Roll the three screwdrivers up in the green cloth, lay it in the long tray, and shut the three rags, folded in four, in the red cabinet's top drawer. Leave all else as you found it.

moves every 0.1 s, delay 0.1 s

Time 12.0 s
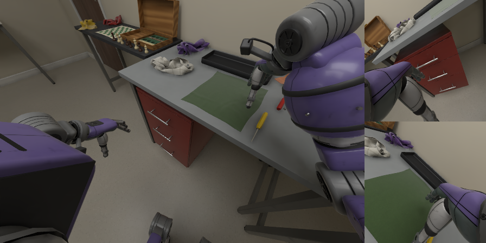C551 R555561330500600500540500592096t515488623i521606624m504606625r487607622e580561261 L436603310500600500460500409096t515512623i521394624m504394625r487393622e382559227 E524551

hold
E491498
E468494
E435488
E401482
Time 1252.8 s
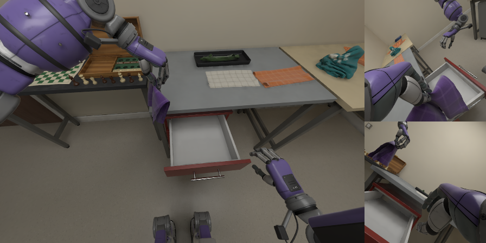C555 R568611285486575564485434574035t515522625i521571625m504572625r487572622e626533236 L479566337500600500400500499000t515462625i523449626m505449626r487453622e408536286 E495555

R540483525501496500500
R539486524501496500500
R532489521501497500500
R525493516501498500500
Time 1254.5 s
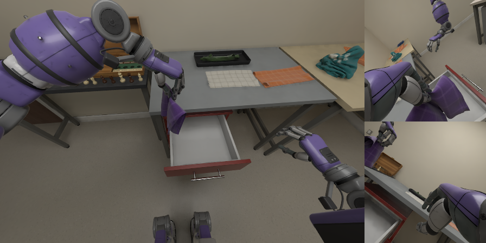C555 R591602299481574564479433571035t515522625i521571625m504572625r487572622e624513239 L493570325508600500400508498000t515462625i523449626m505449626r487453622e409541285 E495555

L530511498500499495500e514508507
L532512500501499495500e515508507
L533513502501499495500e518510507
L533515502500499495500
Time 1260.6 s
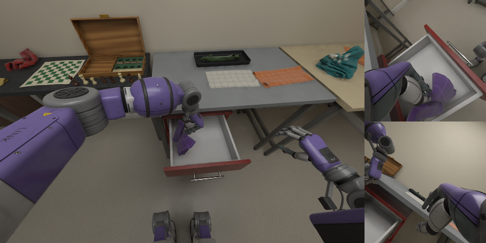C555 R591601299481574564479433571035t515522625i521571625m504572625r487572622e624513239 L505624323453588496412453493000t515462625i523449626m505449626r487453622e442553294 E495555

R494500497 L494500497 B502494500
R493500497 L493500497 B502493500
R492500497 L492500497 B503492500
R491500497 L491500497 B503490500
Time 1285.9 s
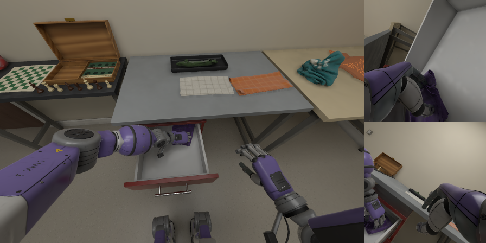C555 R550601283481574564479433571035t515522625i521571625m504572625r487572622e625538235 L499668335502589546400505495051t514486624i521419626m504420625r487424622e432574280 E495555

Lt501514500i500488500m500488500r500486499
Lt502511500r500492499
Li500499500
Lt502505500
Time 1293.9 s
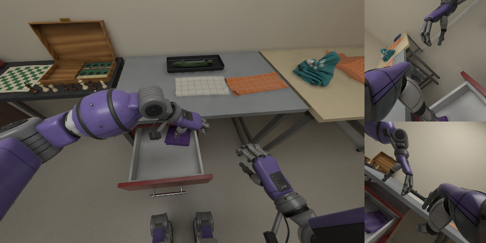C555 R550601283481574564479433571035t515522625i521571625m504572625r487572622e624538235 L507604308502600509400503493093t515507624i521399626m504399626r487399622e412562279 E495555

B500472499
B501469500
B501467500
B501465499
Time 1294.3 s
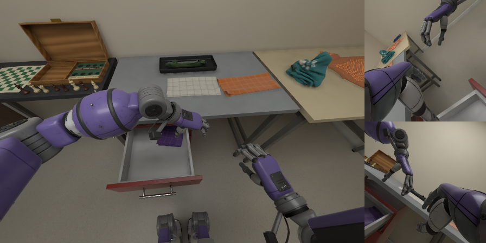C555 R550601283481574564479433571035t515522625i521571625m504572625r487572622e623538235 L507604308502600509400503493093t515507624i521399626m504399626r487399622e411562279 E495555

L500500500 B501464499
B500462500
B500461500
B501460499
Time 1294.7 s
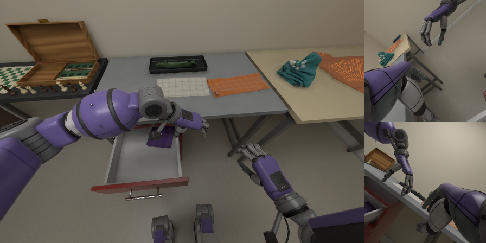C555 R550601283481574564479433571035t515522625i521571625m504572625r487572622e623538235 L507604308502600509400503493093t515507624i521399626m504399626r487399622e411562279 E495555

B501460499
B501461500
B501462500
B501462499
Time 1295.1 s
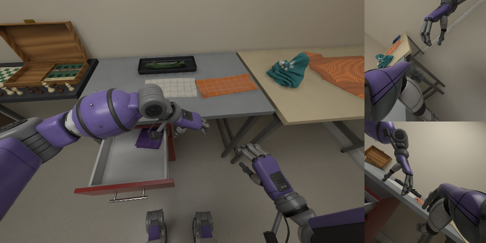C555 R550601283481574564479433571035t515522625i521571625m504572625r487572622e623538235 L507604308502600509400502492093t515507624i521399626m504399626r487399622e411562279 E495555

B501463499
B500465500
B500468500
B500470500
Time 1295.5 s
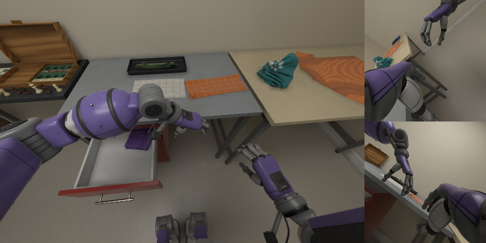C555 R550602283481574564479433571035t515522625i521571625m504572625r487572622e623538235 L507604308502600509400502492093t515507624i521399626m504399626r487399622e411562279 E495555

B501473499
B501476500
B501480500
B500483500
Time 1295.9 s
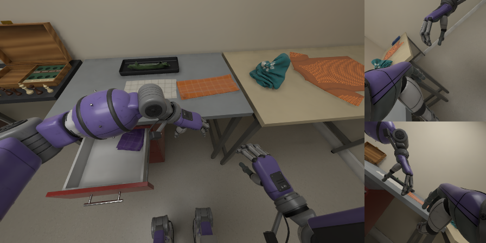C555 R550602283481574564479433571035t515522625i521571625m504572625r487572622e624538235 L507604308502600509400502492093t515507624i521399626m504399626r487399622e412562279 E495555

B500486499
B500490500
B500494500
B501497500
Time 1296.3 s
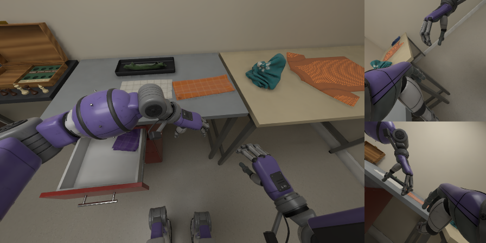C555 R550602283481574564479433571035t515522625i521571625m504572625r487572622e624538235 L507604308502600509400502492093t515507624i521399626m504399626r487399622e412562279 E495555

B509496500
B522491500
B536485500
B547480500
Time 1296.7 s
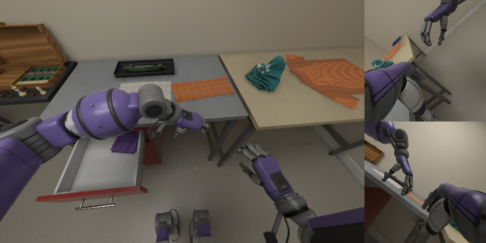C555 R550601284481574565479433571035t515522625i521571625m504572625r487572622e625538234 L508603308502600510400503493093t515507624i521399626m504399626r487399622e413562278 E495555

B552477500
B553477500
B547480500
B536485500
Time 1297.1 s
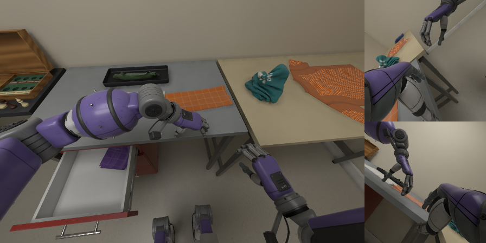C555 R550602283481574564479433571035t515522625i521571625m504572625r487572622e624538232 L507604308502600509400502492093t515507624i521399626m504399626r487399622e412562276 E495555

B523490500
B509496500
hold
hold
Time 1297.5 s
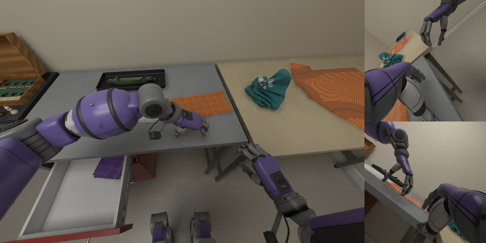C555 R550602283481574564479433571035t515522625i521571625m504572625r487572622e625538235 L507604308502600509400502492093t515507624i521399626m504399626r487399622e413562279 E495555

hold
hold
hold
hold
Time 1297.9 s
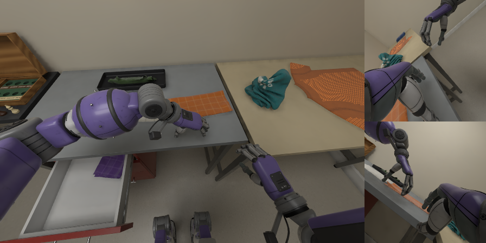C555 R550601283481574564479433571035t515522625i521571625m504572625r487572622e625538235 L507604308502600509400502492093t515507624i521399626m504399626r487399622e413562279 E495555

R500500502i500501501r500501500 L499499500t500499500
R503498512t500494500i500507501m500506501r500507500 L492496504499500500500t500493500i500506500m500505500r500506500
R505495524t500492500i500508501m500508501r500508500 L484493508t500488500i500511500m500511500r500512500
R506492534i500506500m500506500 L477490511498500500500t500488500i500510500m500511500r500512500
